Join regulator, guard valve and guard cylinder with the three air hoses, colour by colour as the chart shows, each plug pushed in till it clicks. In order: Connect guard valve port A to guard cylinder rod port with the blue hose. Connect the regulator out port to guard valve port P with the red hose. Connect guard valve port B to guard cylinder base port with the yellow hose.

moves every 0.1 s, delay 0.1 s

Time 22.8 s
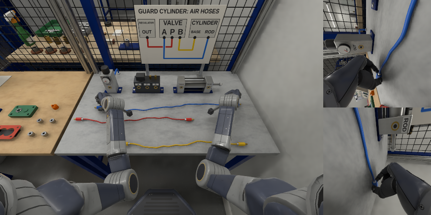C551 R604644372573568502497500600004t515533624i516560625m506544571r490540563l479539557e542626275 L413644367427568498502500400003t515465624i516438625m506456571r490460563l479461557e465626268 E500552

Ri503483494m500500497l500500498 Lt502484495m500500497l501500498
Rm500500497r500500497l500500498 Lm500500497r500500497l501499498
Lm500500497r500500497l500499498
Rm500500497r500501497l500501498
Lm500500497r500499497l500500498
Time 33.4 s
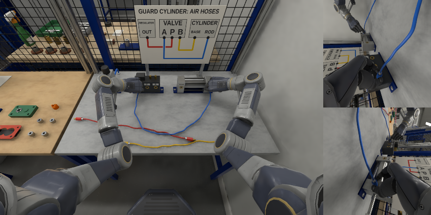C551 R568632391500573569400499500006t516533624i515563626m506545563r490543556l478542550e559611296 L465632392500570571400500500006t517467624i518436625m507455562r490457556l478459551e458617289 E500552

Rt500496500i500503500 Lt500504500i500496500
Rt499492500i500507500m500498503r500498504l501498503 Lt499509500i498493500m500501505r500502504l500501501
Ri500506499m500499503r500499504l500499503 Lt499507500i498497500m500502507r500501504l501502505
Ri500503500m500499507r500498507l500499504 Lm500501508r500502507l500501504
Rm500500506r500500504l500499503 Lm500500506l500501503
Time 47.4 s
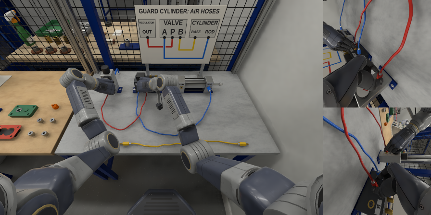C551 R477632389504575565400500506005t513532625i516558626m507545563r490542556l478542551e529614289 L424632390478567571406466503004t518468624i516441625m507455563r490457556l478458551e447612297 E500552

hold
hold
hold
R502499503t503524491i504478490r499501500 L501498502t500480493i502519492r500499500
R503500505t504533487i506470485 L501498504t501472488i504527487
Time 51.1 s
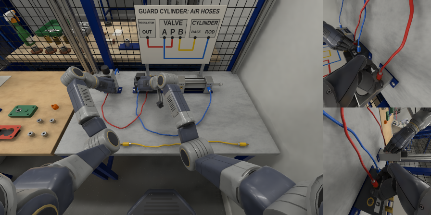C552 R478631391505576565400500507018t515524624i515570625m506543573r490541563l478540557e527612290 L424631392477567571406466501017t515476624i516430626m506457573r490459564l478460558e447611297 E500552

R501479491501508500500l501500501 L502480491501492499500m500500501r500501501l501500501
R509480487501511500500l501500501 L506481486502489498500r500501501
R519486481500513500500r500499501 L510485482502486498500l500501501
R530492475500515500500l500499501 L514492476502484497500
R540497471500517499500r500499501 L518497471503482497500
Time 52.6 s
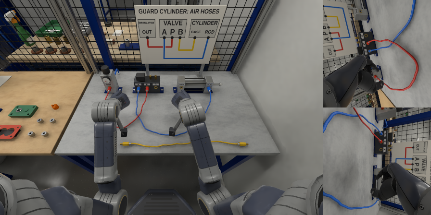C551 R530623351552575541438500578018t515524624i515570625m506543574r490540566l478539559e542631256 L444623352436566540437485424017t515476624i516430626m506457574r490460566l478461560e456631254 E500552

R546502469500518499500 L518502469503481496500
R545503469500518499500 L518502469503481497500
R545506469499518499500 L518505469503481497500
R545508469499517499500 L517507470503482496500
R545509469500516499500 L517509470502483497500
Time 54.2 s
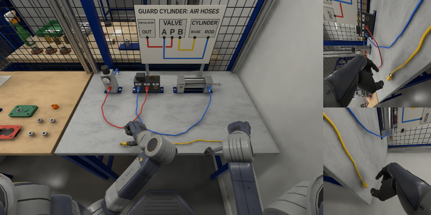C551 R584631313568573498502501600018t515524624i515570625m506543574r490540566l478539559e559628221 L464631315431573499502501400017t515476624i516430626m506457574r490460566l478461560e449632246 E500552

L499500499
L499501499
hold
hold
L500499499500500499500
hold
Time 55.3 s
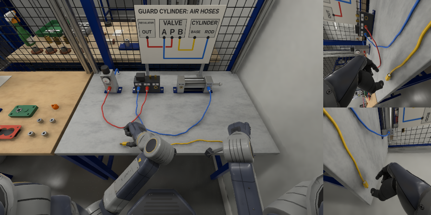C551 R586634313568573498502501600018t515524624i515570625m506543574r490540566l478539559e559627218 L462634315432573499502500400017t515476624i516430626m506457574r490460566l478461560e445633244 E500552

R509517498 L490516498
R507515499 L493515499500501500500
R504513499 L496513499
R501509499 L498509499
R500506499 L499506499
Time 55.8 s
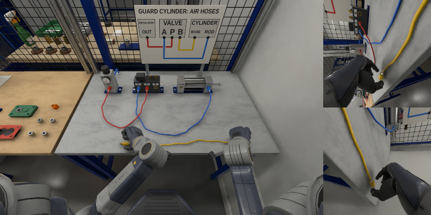C551 R590642313568573498503500600018t515524624i515570625m506543574r490540566l478539559e560625214 L459642315432573499501499400017t515476624i516430626m506457574r490460566l478461560e440632242 E500552

R500503499 L500504499
hold
hold
Rt500504500i500497500 Lt500497501i500504500
Ri500496500 Lt500496501i500505500
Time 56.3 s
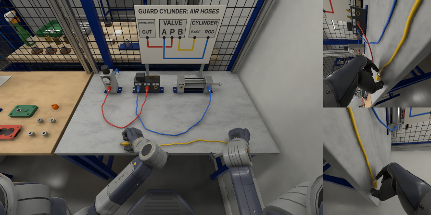C551 R590644313568573498503500600017t515525624i515570625m506543574r490540566l478539559e561625213 L459644314432573499501499400017t515476624i516431626m506457574r490460566l478461560e439632241 E500552

Rt500504500 Lt500496500i500505500
Rt500504500i500496500 Lt500494500i500505500
Rt500504500i500496500 Lt500494500i500505500
Ri500496500 Li500506500
Rt500503500i500496500 Lt499494500i500506500
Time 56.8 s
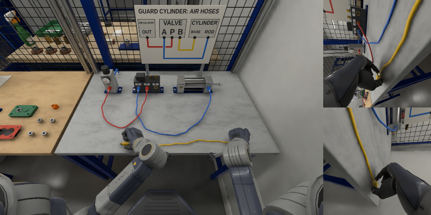C551 R590643313568573498503500600007t515531624i515564625m506543574r490540566l478539559e561625213 L459644315432573499501499400006t515469625i516438626m506457574r490460566l478461560e439632241 E500552

Rt500504500i500496500 Lt500495498i500505498
Ri500495500 Lt501488496i502511496m500500497r500500498l501499498
Rt500503499i500496499 Lt502482493i503517493r500500497
Rt501509497i502490497m500500498r500501498l501501498 Lm500500497l501499497
Rt502515494i503485494m500500497r500500497 Lt502482494i503517494m500500497r500500497
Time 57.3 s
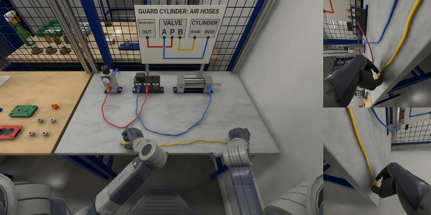C551 R590643313568573498503500600005t515532624i515561626m506543574r490540565l478539559e561625213 L459644315432573499501499400004t515467624i516440625m506456572r490460563l479460557e439632241 E500552

Rt502517494i503485494l501501497 Lm500500497r500500497l500500498
Rt502517494i502484494m500500497r500500497 Lm500500497l500500498
Rm500500497r500500497l500500498 Lm500500497r500500497l500500498
Rm500500497l500500498
Rm500500497r500500497l500500498 Lm500500497r500499497l500499498
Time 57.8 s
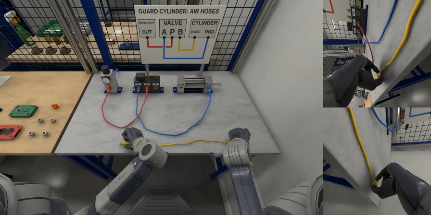C551 R590643313568573498503500600004t515533624i516560625m506544568r490540561l479540555e561625213 L459644315432573499501499400004t515467624i517440626m506456567r491460559l479460554e439632241 E500552

hold
Rt502517495m500500497r500501497l500501498 Lm500500497l500499498
Lr499499499l500499498
Rm500500497r500501498l500501498
Lm500499499r499499499
R499499499
Rm500501499r500501499l500501499
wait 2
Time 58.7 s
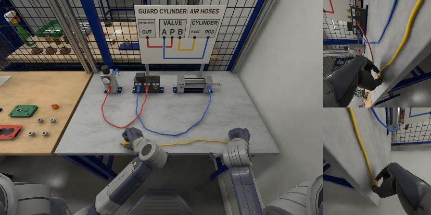C551 R590643313568573498503500600004t515534624i515561625m506544563r490542557l478542551e561625213 L459644315432573499501499400004t515467624i517440626m506455563r490458556l478458551e439632241 E500552

R499496499500499500500 L500496499500501499500
R498492499500498500500 L501492499500502499500
R497486500500495500500 L502486500500504500500t503482494r500499499
R495481502500493500500 L503481502501507500500
R493479511500491500500 L504480511501510500500
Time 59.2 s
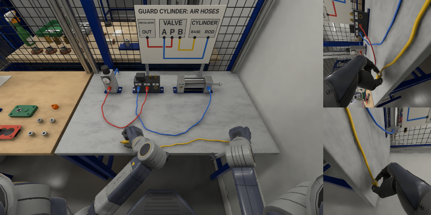C551 R589639313568573502497500600004t515534624i515561625m506545563r490542556l478542551e561625213 L460639315432573502496499400004t515467624i517440626m506455563r490458556l478458551e439632241 E500552

R490481523500488500500 L505481522500512501500
R487484536500485500500 L505483535500514500500
R486486545500483500500 L506486545500516500500
R485486549501483500500 L506487549501517500500
R485486549501483500500 L506487549501518500500e528497516
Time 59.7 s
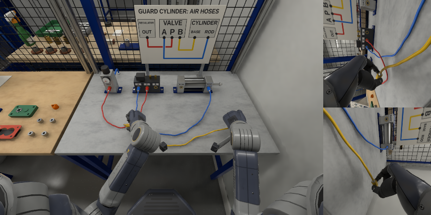C551 R582629335565573521469500595004t515534624i515561625m506545563r490542556l478542551e551632236 L463629336435573521468499405004t516467624i517440626m506455563r490457556l478458551e451632247 E500552

R485486548500482500500 L506486548501518500500
R485486548500482500500 L507486548501518500500
R485486548501482500500 L506487549501518500500
R484486547501482500500 L506488547501518499500
R481489539501482499500e490487540 L508489539501518499500
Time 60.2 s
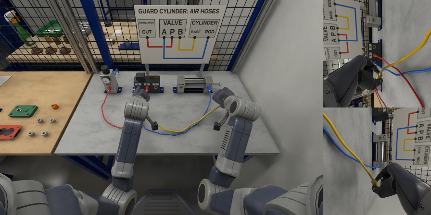C551 R574623360555573540442500581004t515534624i515561625m506545563r490542556l478542551e541630261 L467623360444573540442499419004t516467624i517440626m506455563r490457556l478458551e463629258 E500552

R477492529501482499500 L510492529501518500500t504482494
R472496517501481500500 L513496518501519500500
R469498509500481500500 L515499509501519499500
R467500505500481500500 L515500506501519499500
R466500505500481501500 L515501506501519500500
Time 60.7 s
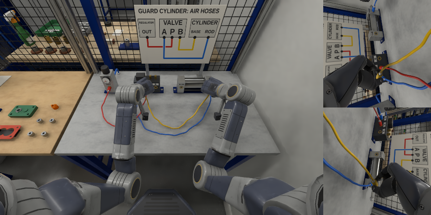C551 R558620373537572558415500553004t515534624i516561625m506545563r490542556l478542551e539625275 L475620374463572558416501446004t517467624i517440626m506455563r490457556l478458551e466625270 E500552

R466501506500481501500 L515501506501519500500
R467501506500481500500 L515501506500519500500
R468500506500481500500 L515500506500519500500e502493514
R468500506500481500500 L515500506500519500500e503492515
R468500506501482500500 L515500506500518499500
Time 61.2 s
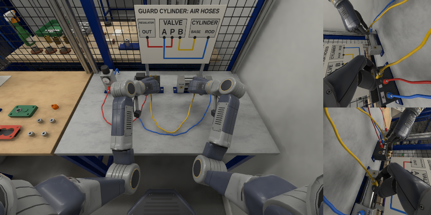C551 R539621377514573567402500520004t515534624i516561625m506545563r490542556l478542551e539622280 L485621378486572568402500479004t517467624i517440626m506455563r490457556l478458551e466623276 E500552

R471500505500483500500 L513501506500517499500
R478500503500487501500 L510500504500513500500
R486499502500492501500 L506499502500508500500t501483494
R493499500500496500500 L503499500
hold
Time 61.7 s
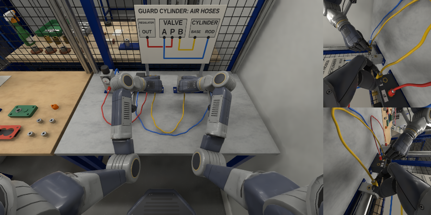C552 R528621379500573569400500500004t515534624i516561625m506545563r490542556l478542551e538620284 L490621380500572569400501499004t517467624i517440626m506455563r490457556l478458551e466620281 E500552

L500499498501500500500
hold
hold
R499505502499501500500e496498502 L500504502499500500500
R499511506498501500500 L500510506498501500500
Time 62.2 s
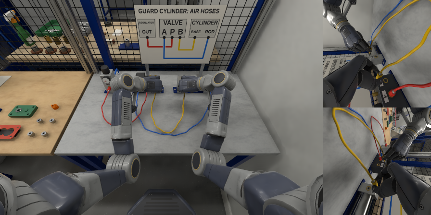C551 R528622380500573568400500500004t515534624i516561625m506545563r490542556l478542551e538620285 L490622381500572570400501499004t517467624i517440626m506455563r490457556l478458551e466620281 E500552

R499516509497501500500 L500516510498501500500
R500519511496502500500 L500519511498501500500
R500517510496501500500 L500517509498501500500
R500512507498501500500 L500512506498501500500
R500506502 L500506503
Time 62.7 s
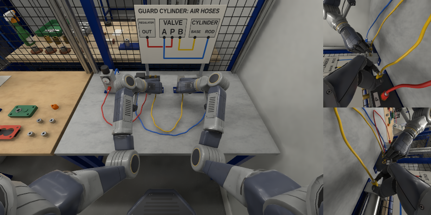C552 R528631385501577564400500502004t515534624i516561625m506545563r490542556l478542551e538618287 L490631386501575567400500502004t517467624i517440626m506455563r490457556l478458551e465618284 E500552

hold
R499499499500500500500
R499499499
hold
R500498501500499500500 L500499501500499500500
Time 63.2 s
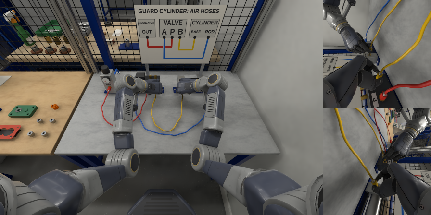C552 R528632386501577564400500502004t515534624i516561625m506545563r490542556l478542551e538618287 L491632386501575566400500502004t517467624i517440626m506455563r490457556l478458551e465618285 E500552

R500498503499498500500 L500499503501499500500
R500498505 L501499504
R500499505 L500499505
R500499504 L500499504
R500499503 L500498503
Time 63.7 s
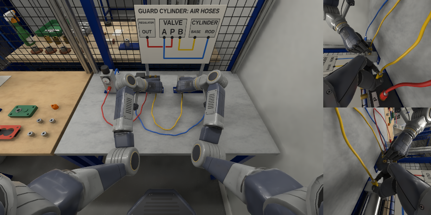C551 R528632388500578563400500500004t516534624i516561625m506545563r490542556l478542551e538616290 L491632389501574567400500501004t518467624i517440626m506455563r490457556l478458551e465617286 E500552

R500499502
hold
hold
hold
R500499503t501524490i504476490r500501500 L499499503t500475490i503525489
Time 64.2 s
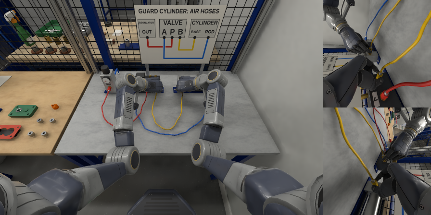C551 R528632389500578563400500500004t516534624i516561625m506545563r490542556l478542551e538615291 L491631389501574567400500501004t518467624i517440626m506455563r490457556l478458551e465617287 E500552

R501499505t502529487i505472487 L498499505t501471487i504530485
R501500506t502530487i504471487 L497499507t501470487
R499501506i500472486 L497499508
R500500508t504529487i503471486 L497499510
R502500510 L497499512
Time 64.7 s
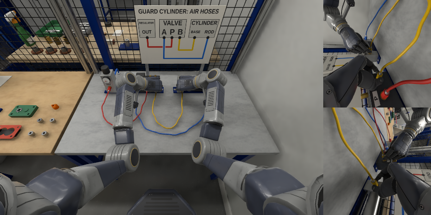C551 R528632392500578562400500500003t516535624i516560625m506545563r490543556l478542551e539614294 L491632392501575566400500502003t519466624i517440625m506455563r490457556l478458551e465615290 E500552

R503500511 L496500512
R503500511 L496500511
L496499510501498500500
R502500507 L497499509
R501500503 L497499505
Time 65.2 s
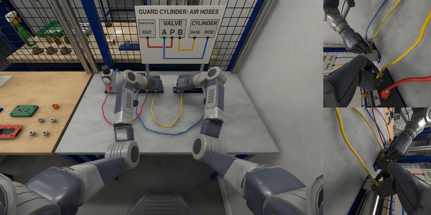C551 R528631393500578562400500500003t517535624i517561625m506545563r490543556l478542551e539613296 L490632394501575566400500501003t519466624i517440625m506455563r490457556l478458551e465614292 E500552

R501500499 L498499500
R501500498
L498499501
hold
hold
R501500499 L498499499
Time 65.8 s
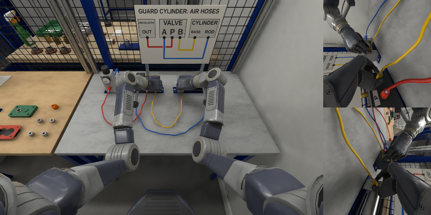C551 R528632391500578563400500500003t516535624i516561625m506545563r490543556l478542551e539614293 L490632392501575566400500501004t518467624i517440625m506455563r490457556l478458551e465615289 E500552

R501500498 L498499498
R501500500 L498499500
R501500502t502522491i503477490 L498499502t502476491i503523491
Rt501508498i501492498 Lt501492498i501508498
Rt499499500i497501500 Lt500501500i499499500
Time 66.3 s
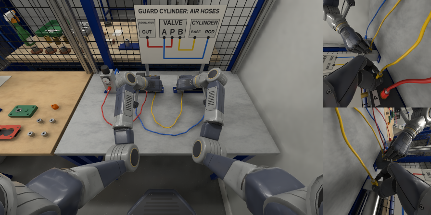C551 R528631392500578563400500500003t517535624i522561626m506545563r490543556l478542551e539614293 L490631392501574567400501500004t518466624i520440626m506455563r490457556l478458551e465615289 E500552

Rt498498500i493502500 Lt499503500i497499499
Rt500496500i498502499 Lt499503499i499498499
Rt500496500i500503499 Lt499504500i499497500
Rt500492500i500507499m500500502r500499502l501498502 L500499499t499507500i499492500m500501505r500501504l500502504
Ri499507500m500500506r500498506l501497504 Lt498506500i498492500m500502507r500501503l500501503
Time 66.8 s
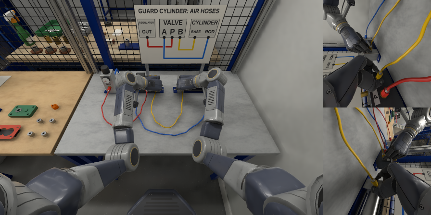C552 R528632392500578563400500500010t516530624i516565625m506545563r490543556l478542551e539614292 L490632392500574567400500500010t517471624i517435625m506455563r490457556l478458551e465615288 E500552

Ri499503500m500500507r500499504l500498504 Li499496500m500502508r500502507l501502506
Rm500500506r500499503l500499503 Li499500500m500500506r500501504l501500503
R499498499m500500502r500500502 L500499499l500500503
R499495497m500500502l501500502 L500496497r500500502l500500502
R498491495m500500502r500500502 L501491495i500501500m500500502r500500502
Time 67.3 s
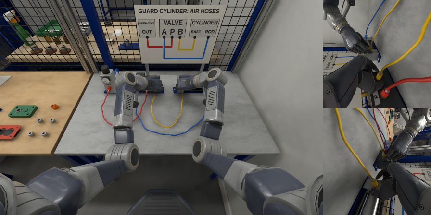C552 R528631391500578563400500501018t515524624i515570625m506544571r490541562l478539556e539614292 L490631392500574567400500500017t516476624i515430625m506457573r490459563l478460557e465615288 E500552

R499485493r500500502l500500502 L501485493r500500502e505496502
R500479491m500500502r500500502l500500502 L500479491499500500500r500500502l501500501
R502475485r500500502 L498475485
R504474478l500500502 L496474478
R506472468m500500501r500499501e497504495 L493473468
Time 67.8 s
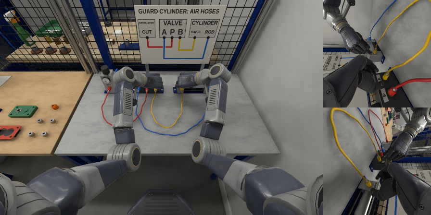C552 R528622386500578563400500501018t515524624i515570625m506544573r490541565l478539559e538615291 L490622386500575566400500500017t516476624i515430625m506457574r490459566l479460559e466616287 E500552

R508471461e497505493 L490472460
R510472458499500500500e499506493 L489472457
R510475460 L491474460
R507482469 L493481470
R505488480 L495489481
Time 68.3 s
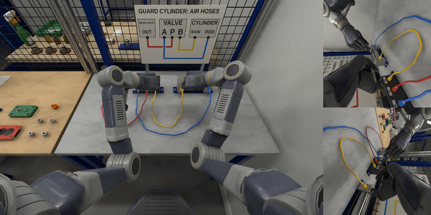C551 R533607366500578563400500500018t515524624i515570625m506544574r490540566l478539560e538618288 L485607366500574567400500500017t516476624i515430625m506457574r490459566l479460559e466620282 E500552

R503494491 L497495491
L499498497
hold
hold
hold
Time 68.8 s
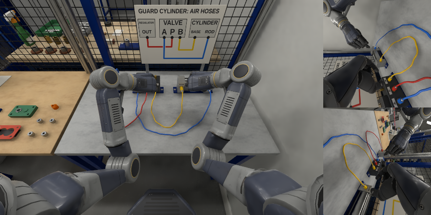C551 R534605363500578562400500500018t515524624i515570625m506544574r490540566l478539560e538618288 L484605363500575566400500500017t516476624i515430625m506457574r490459566l479460559e465620281 E500552

hold
L499499499
L499498499
hold
L500499499
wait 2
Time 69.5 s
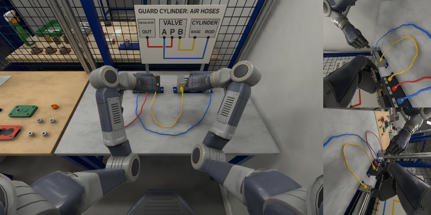C551 R534605363500578562400500500018t515524624i515570625m506544574r490540566l478539560e538617288 L484605363500575566400500500017t516476624i515430625m506457574r490459566l479460559e465620282 E500552

hold
hold
hold
hold
hold
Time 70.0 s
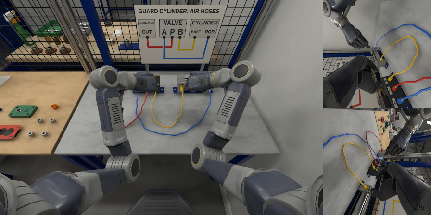C551 R534605363500578562400500500018t515524624i515570625m506544574r490540566l478539560e538617288 L484605363500575566400500500017t516476624i515430625m506457574r490459566l479460559e465620282 E500552

done
